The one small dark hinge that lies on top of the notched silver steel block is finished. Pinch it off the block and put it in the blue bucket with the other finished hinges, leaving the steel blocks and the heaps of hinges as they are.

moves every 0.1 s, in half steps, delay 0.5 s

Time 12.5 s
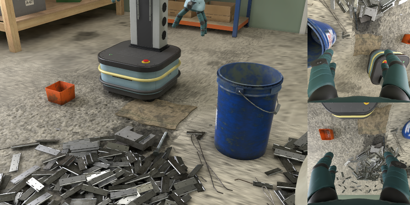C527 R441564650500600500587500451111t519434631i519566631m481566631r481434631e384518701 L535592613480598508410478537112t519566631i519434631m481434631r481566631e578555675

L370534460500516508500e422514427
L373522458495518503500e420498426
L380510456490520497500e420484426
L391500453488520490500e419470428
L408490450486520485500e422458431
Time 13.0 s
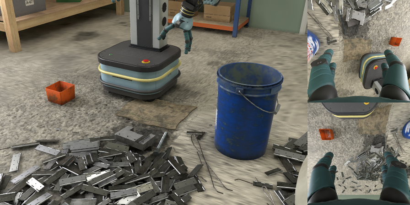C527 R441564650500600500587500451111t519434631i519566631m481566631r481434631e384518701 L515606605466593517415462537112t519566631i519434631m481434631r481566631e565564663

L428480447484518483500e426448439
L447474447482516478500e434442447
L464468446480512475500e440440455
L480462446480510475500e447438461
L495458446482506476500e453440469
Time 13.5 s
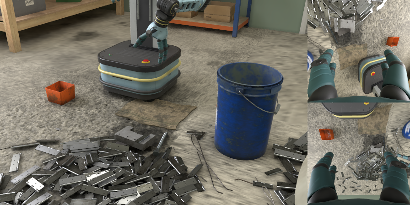C527 R441564650500600500587500451111t519434631i519566631m481566631r481434631e384518701 L490610596470594519421465550112t519566631i519434631m481434631r481566631e547561648

L504458451483504478500e463446479
L509460457485502481500e469456485
L508466467487502486500e476466489
L507474477491500489500e483476493
L506484487493500494500
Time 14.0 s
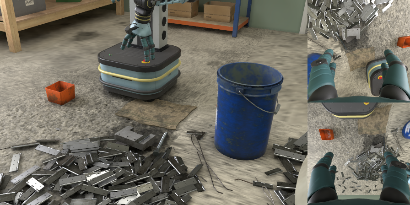C527 R441564650500600500587500451111t519434631i519566631m481566631r481434631e384518700 L481605584488599510422484561112t519566631i519434631m481434631r481566631e535548638

hold
hold
hold
hold
hold
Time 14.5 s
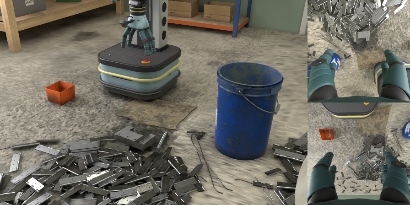C527 R441564650500600500587500451111t519434631i519566631m481566631r481434631e384518700 L483598576499600501422499563112t519566631i519434631m481434631r481566631e531541636

hold
L499496504
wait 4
L499536502t500488500i500512500m500512500r500488500
L499574502
L499606502t500489500i500511500m500511500r500489500
L499608502t500489499i500510499m500510499r500490499
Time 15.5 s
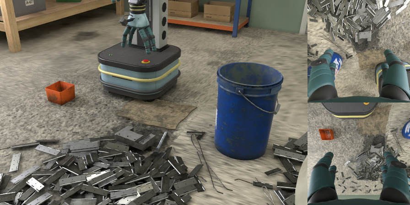C527 R441564650500600500587500451111t519434631i519566631m481566631r481434631e384518700 L483598576500600500422500563112t519566631i519434631m481434631r481566631e531541636

L501578502t500489498i500511500m500511500r500489500
Lt500489493i500511495m500511495r500489495
Lt500485484i500512488m500512488r500488488
Lt500485483i500517482m500517482r500483482
Lt500488487i500514485m500514485r500486485
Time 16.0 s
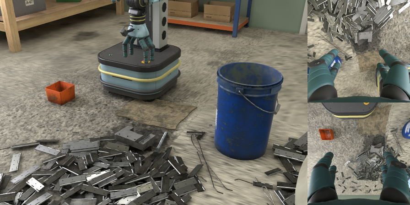C527 R441564650500600500587500451111t519434631i519566631m481566631r481434631e384518700 L483612576500600501422500563088t519551631i519447631m481447631r481553631e528547637

Lt500492492i500511488m500511488r500489488
Lt500497497i500504495m500504495r500496495
R499502502 L499502502t500498498i500502497m500502497r500498497
R499510502e500512500 L499510502i500501500m500501500r500499500e494508498
R499522502e500524500 L499520502t500497498i500505498m500505498r500495498e496518499
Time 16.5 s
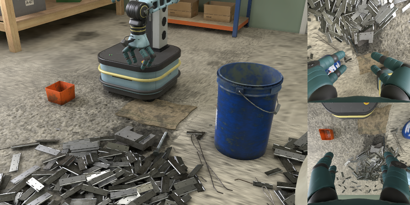C527 R441564650500600500587500451111t519434631i519566631m481566631r481434631e384518700 L483617576500600500422500563044t519529613i519469616m481469616r481531616e527549637

R499534502e500536500 L499532502t500499499i500502499m500502499r500498499e496532499
R499544502e500544500 L499542502t500497498i500505497m500505497r500495497e496544499
R499552502e500552500 L499552502t500501501i500499499m500499499r500501499e494552500
R499560502e500556500 L499558502e494556500
R499560502e500558500 L499558502e494558500
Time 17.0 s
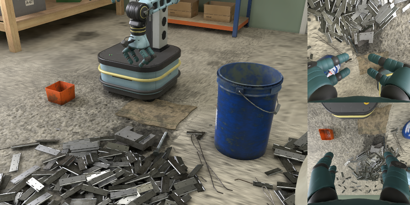C527 R441565650500600500587500451111t519434631i519566631m481566631r481434631e384520700 L483619576500600500422500563034t519525609i519474611m481474611r481526611e527550637

R499558502e500558500 L499558502e494558500
R499554502e500556500 L499554502e496556501
R499550502e500554500 L499550502e496552499
R499550502e500554500 L500548500e498552499
R499552502e501556498 L502550501e498554499
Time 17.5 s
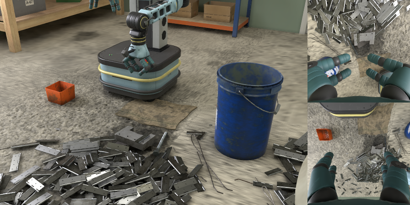C527 R441577650500600500587500451111t519434631i519566631m481566631r481434631e384530700 L483630576500600500422500563033t519524609i519476609m481476609r481524609e527560637

R499552502e501554498 L502550501e498554499
R499552502e501556498 L499552502e496554501
R501548502e502550499 L499546502e496552499
R501550502e501552498 L499550502e496552499
R499550502e500552500 L499548502e498552499
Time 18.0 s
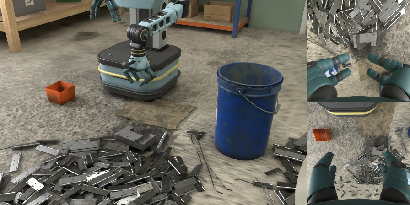C527 R441588650500600500587500451111t519434631i519566631m481566631r481434631e384542700 L483642576500600500422500563033t519524609i519475609m481475609r481525609e527571637

R500552500e500554500 L499552502e496554499
R500550500e500554500 L499550502e498554499
R499552502e500554500 L500550500e498556499
R499556502e500558500 L500554500e496558501
R499554502e500556500 L500552500e498556499
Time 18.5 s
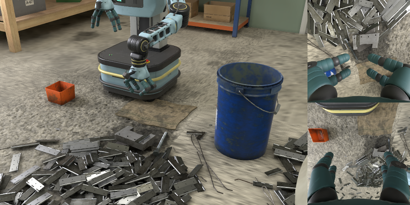C527 R441599650500600500587500451111t519434631i519566631m481566631r481434631e384553700 L483653576500600500422500563033t519524609i519475609m481475609r481525609e527582637

R499554502e500558500 L499554502e498556499
R499556502e500558500 L501556502e498558499
R499556502e500558500 L501554502e498558501
R500552500e501554498 L500550500e498554501
R500550500e500552500 L500548500e496552499
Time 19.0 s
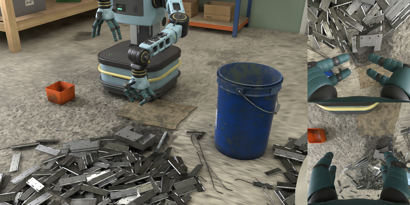C527 R441611650500600500587500451111t519434631i519566631m481566631r481434631e384564700 L483664576500600500422500563033t519524609i519475609m481475609r481525609e527594637

R500550500e500554500 L499550502e496554499
R499548502e500552500 L499548502e498552499
R499540502e502548501 L499540502e500548500
R499530502e502540501 L500528500e501540498
R499518502 L500516500
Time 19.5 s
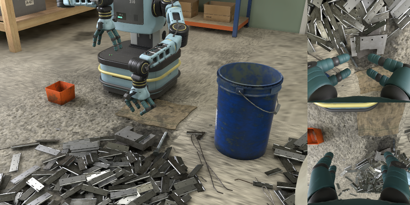C527 R441622650500600500587500451111t519434631i519566631m481566631r481434631e384575700 L483676576500600500422500563033t519524609i519475609m481475609r481525609e527605637

hold
hold
R500502500
hold
hold
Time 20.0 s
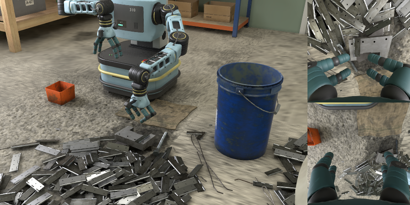C527 R441630650500600500587500451111t519434631i519566631m481566631r481434631e384585700 L483684576500600500422500563033t519524609i519475609m481475609r481525609e527615637

hold
L504530499
L509562497498500499500
L511586497
L511592497
L507582498
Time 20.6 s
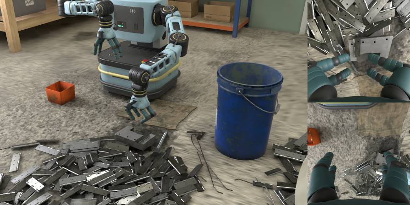C527 R441631650500600500587500451111t519434631i519566631m481566631r481434631e384585700 L483684576500600500422500563033t519524609i519475609m481475609r481525609e527615637

L504568499
L502548501
L500532500
L502518501
hold
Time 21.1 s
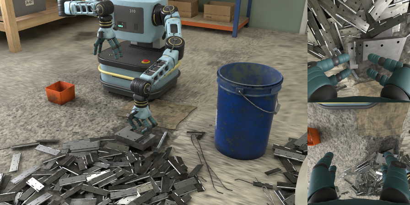C527 R441631650500600500587500451111t519434631i519566631m481566631r481434631e384585700 L485700575500600500422500563033t519524609i519475609m481475609r481525609e521621639

hold
hold
hold
hold
L500496500
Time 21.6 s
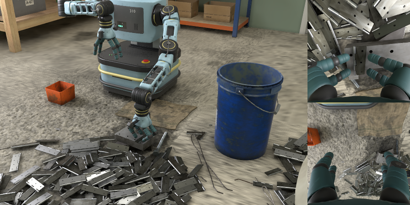C527 R441631650500600500587500451111t519434631i519566631m481566631r481434631e384585700 L485707575500600500422500563033t519524609i519475609m481475609r481525609e515624640

hold
hold
L500498500
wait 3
L499502502499500502500t500495500i500505500m500505500r500495500
L499506504
L499508504t500495500i500505500m500505500r500495500
Lt500495500i500505500m500505500r500495500
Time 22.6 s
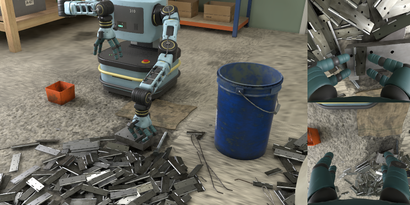C527 R441631650500600500587500451111t519434631i519566631m481566631r481434631e384585700 L485707575500600499422500563033t519524609i519475609m481475609r481525609e515624640

Lt500495500i500505500m500505500r500495500
Lt500495500i500505500m500505500r500495500
Lt500499500i500501500m500501500r500499500
Lt500498498i500503498m500503498r500497498
Li500504497m500503497
L502502501
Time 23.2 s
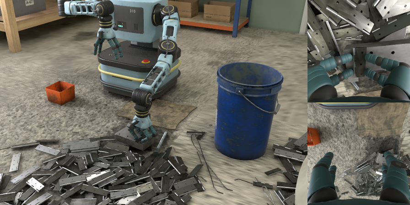C527 R441631650500600500587500451111t519434631i519566631m481566631r481434631e384585700 L485708575499600499422500563020t519518609i519481609m481481609r481519609e514625640

Li500503498
Lm500502500
L501496502
L501490502
L501482502
L500476500
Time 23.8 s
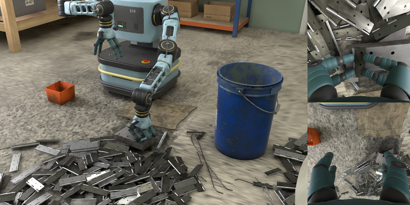C527 R441631650500600500587500451111t519434631i519566631m481566631r481434631e384585700 L485708575499600499422500563016t519516609i519484608m481484608r481516608e514625640

L499466502i500503498m500503498r500497498
L500458500t500497499i500505498m500504498r500496498
L499446502t500496498m500505497r500495497
L499438502i500506497m500506497r500494497
L501452502
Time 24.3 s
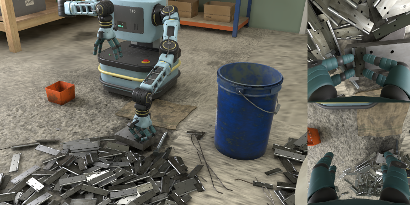C527 R441631650500600500587500451111t519434631i519566631m481566631r481434631e384585700 L485707575499600499422500563016t519516608i519484608m481484609r481516608e517624640

L500472500t500495497i500507496m500507496r500493496
hold
hold
L499496502
hold
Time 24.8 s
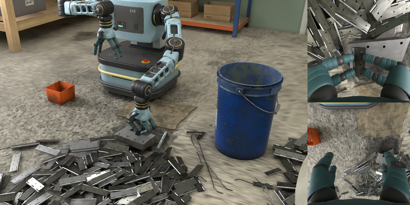C527 R441631650500600500587500451111t519434631i519566631m481566631r481434631e384585700 L485697575499600499422500563016t519515609i519484609m481484609r481516608e524620638

hold
hold
L516458503498500499500e533478495
L532416503
L544384505
L550378506499500498500
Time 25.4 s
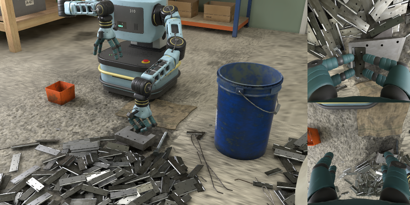C527 R441631650500600500587500451111t519434631i519566631m481566631r481434631e384585700 L485695575499600499422500563015t519515609i519484609m481484609r481516608e524620638

L558378509
L568384510499500498500
L580392511t500496498i500507496m500507496r500494497
L589400510499500498500t500497500i500505499r500496499
L595406511t500499503i500501504m500501504r500499504
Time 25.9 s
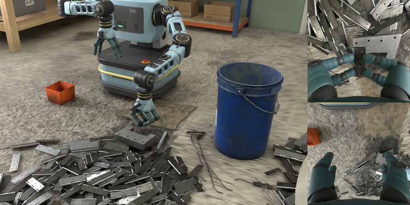C527 R441631650500600500587500451111t519434631i519566631m481566631r481434631e384585700 L490682575499600498422501563015t519515608i519484609m481484609r481516608e536613638

L585418510499500498500t500498503i500501504m500501504r500499504
L556448508t500497502i500502503m500501504r500498503
L528474504t500496501i500503502m500503502r500497502
Lt500499500i500500501m500500501r500500501
L502496501t500498499i500503498m500504498r500497498
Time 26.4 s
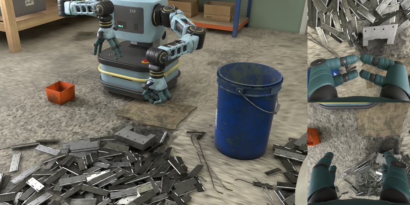C527 R441631650500600500587500451111t519434631i519566631m481566631r481434631e384585700 L506660577501600496422503563001t519509606i519492605m481492604r481508605e551605642

Li500503498m500503498r500497498
Li500504498m500504498r500496498
Li500502499m500502499r500498499
Li500502499r500498499
hold
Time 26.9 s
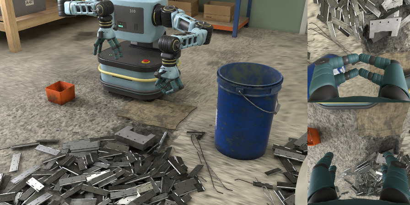C527 R441631650500600500587500451111t519434631i519566631m481566631r481434631e384585700 L515652578501600496422504563000t519507609i519493609m481493609r481507609e555603644

hold
Lt500499500i500501500m500501500r500499500
Lt500507509i500491511m500491511r500509511
Lt500527521i500470522m500470522r500530522
Lt500549522i500455522m500455522r500545522
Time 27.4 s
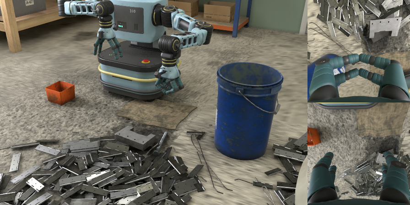C527 R441631650500600500587500451111t519434631i519566631m481566631r481434631e384585700 L515652578501600496422504563000t519506609i519494609m481494609r481506609e555603644

Lt500551512i500450512m500450512r500550512
Lt500534501
hold
Li500491498m500491498r500509498
hold
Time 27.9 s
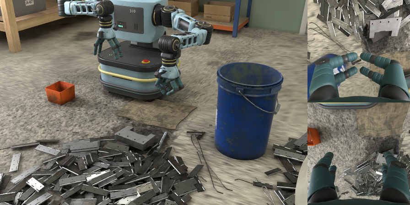C527 R441631650500600500587500451111t519434631i519566631m481566631r481434631e384585700 L515652578501600496422504563028t519522625i519479625m481478625r481522625e555603644

L498506499498502506500t500491500i500509499m500508499r500492499
L494524498493506517500t500488500i500511500m500511500r500489500
L488544497487508530500t500489500i500511500m500511500r500489500
L485556495485510537500t500489500i500511500m500510500r500489500
L485560495484512541500t500489500i500511500m500510500r500489500
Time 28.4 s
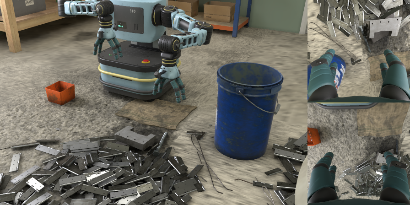C527 R441631650500600500587500451111t519434631i519566631m481566631r481434631e384585700 L515652578501600496422504563112t519566631i519436631m481435632r481565632e555603644

L485560495484512541500t500489500i500511500m500510500r500490500
L483560495484512541500t500489500i500511500m500510500r500490500
L483562495484512541500t500489500i500511500m500510500r500489500
L483562493484512541500t500489500i500511500m500511500r500489500
L483562493483512543500t500488499i500511499m500511499r500489499
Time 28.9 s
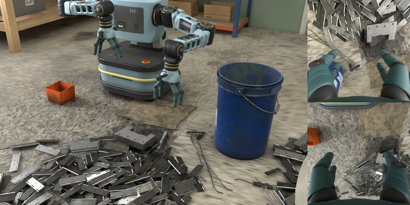C527 R441631650500600500587500451111t519434631i519566631m481566631r481434631e384585700 L512659577485598490425495566085t519550632i519449631m481448632r481551632e561605649

L485562494482512540500t500488499i500512499m500511499r500488499
L485562494482510540500t500488500i500512500m500512500r500488500
L486564492482510540500t500488500i500512500m500512500r500488500
L484572491484510541500t500489500i500512500m500512500r500488500
L486574492485510537500t500495500i500512500m500512500r500488500
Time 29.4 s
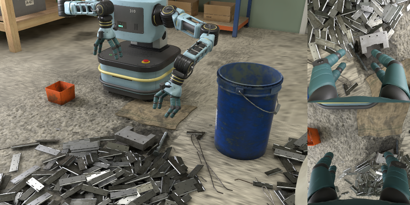C527 R441631650500600500587500451111t519434631i519566631m481566631r481434631e384585700 L508672576456588483435482574052t519533631i519465632m481463632r481536632e565609653

L491570495488506528500t500496500i500505500m500508500r500495500
L494558498491504516500i500505500m500505500r500495500
L498546501i500503499m500503499r500497499
L498532501t500494498i500509497m500508497r500491497
L499518502t500499499i500502499m500503499r500498499
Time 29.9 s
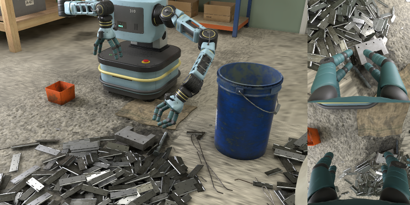C527 R441631650500600500587500451111t519434631i519566631m481566631r481434631e384585700 L504686574431569478449474582016t519515631i519482631m481480631r481519631e561620653

Lt500496499i500506498m500507498r500494498
L500500500t500502501i500497501m500498501r500502501
hold
Li500496502m500497502r500503502
L500498500498500501500t500505500i500495501m500495501r500505501
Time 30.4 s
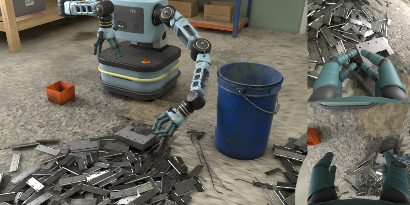C527 R441631650500600500587500451111t519434631i519566631m481566631r481434631e384585700 L503697573424561477453473584003t519510630i519491630m481489630r481510630e555628653

L499500502490500505500
L500504506481500509500t500503500
L499506510471500512500
L501508511466500515500i500499500e509538534
L501508511464500515500e501546538
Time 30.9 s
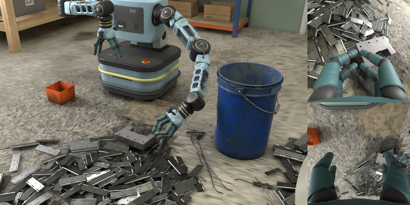C527 R441631650500600500587500451111t519434631i519566631m481566631r481434631e384585700 L503697573424561477453473584006t519511631i519489631m481489631r481511631e555628653

L502508509464500515500e493552538
L503510509464500515500e485552535
L503514509464500515500e474554532
L502518507471500512500e467544521
L500522506e466536511
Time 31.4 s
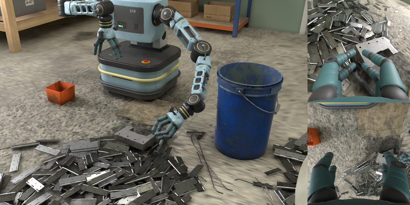C527 R441631650500600500587500451111t519434631i519566631m481566631r481434631e384585700 L502699574420550468455484588013t519515631i519486631m481485631r481515631e557634658

L499520504491500503500e468524503
L499518502
L499510502
hold
hold
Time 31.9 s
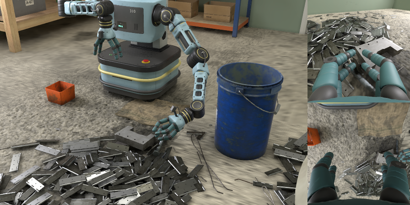C527 R441631650500600500587500451111t519434631i519566631m481566631r481434631e384585700 L503701576415533459456501590013t519515631i519485631m481485631r481515631e552643664

hold
L498504499498500499500
L499510498497502497500
L497514497495502496500
L497514497495504496500
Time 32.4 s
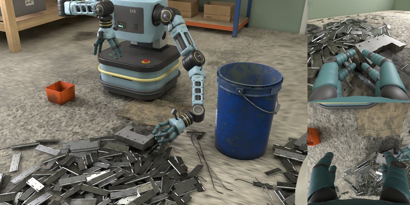C527 R441631650500600500587500451111t519434631i519566631m481566631r481434631e384585700 L503704576415532458456503590013t519515631i519485631m481485631r481515631e549645664

L498514501497502497500
L499510502
hold
hold
hold
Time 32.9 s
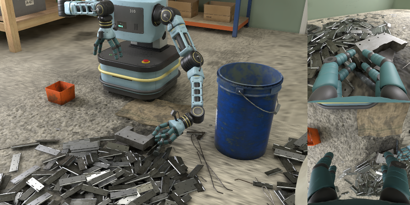C527 R441631650500600500587500451111t519434631i519566631m481566631r481434631e384585700 L502707576415532458458505590013t519515631i519485631m481485631r481515631e546646662

hold
L498498501t500496500i500505500m500505500r500495500
L498500501
L495500503t500496500m500505500r500495500
Lt500496500i500505500m500505500r500501500
Lt500496500i500505500m500501499
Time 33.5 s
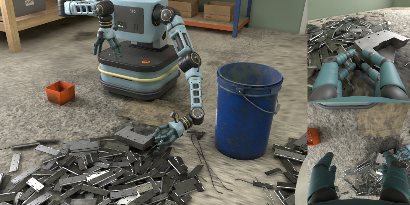C527 R441631650500600500587500451111t519434631i519566631m481566631r481434631e384585700 L502708576415532458458506591013t519515631i519485631m481485631r481515631e544646661

L498500501t500496500i500505500m500500499
L498498501498502499500t500496500i500504500
Lt500499499i500503498m500505498r500494498
Lt500493496i500512494m500514495r500486494
L500498500500498500500t500498499i500505498m500507499r500493498
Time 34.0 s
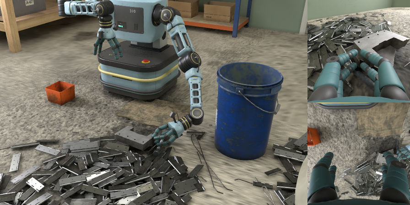C527 R441631650500600500587500451111t519434631i519566631m481566631r481434631e384585700 L502709576415532458458506591000t519509631i519492631m481490631r481513632e544646661

L502496501503494503500i500504498
L506492500506488508500
L509488498511482514500
L511486497514478517500e515516534
L513486500515474521500e513522539
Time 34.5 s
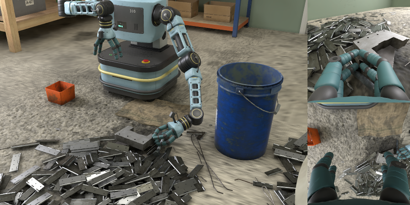C527 R441631650500600500587500451111t519434631i519566631m481566631r481434631e384585700 L501709576415532459459507591000t519507630i519495631m481494630r481509630e544646661

L515484498517470522500e512524545
L517484499516468523500e515522548
L516482496517466526500e511522549
L517482499517466526500t500497499i500505498m500502499e508524550
L518480497518468522500
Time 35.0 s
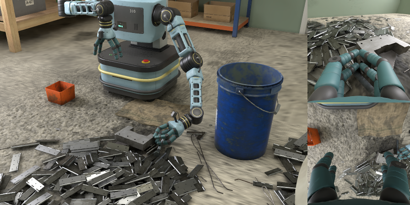C527 R441631650500600500587500451111t519434631i519566631m481566631r481434631e384585700 L503707576418528451447496585000t519507631i519494631m481494630r481509630e547649666

L514474496521480508500i500504498
L506466493525494493500t500498499
L502458494527508481500
L499458496530514476500
L501458496531516472500
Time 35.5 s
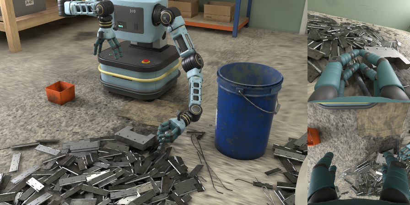C527 R441631650500600500587500451111t519434631i519566631m481566631r481434631e384585700 L507704575427522435432475568000t519507631i519494631m481494630r481508630e550653677

L503460497534516470500
L505460497534516470500
L509462497534516470500
L509464497534516470500
L509466497531514472500
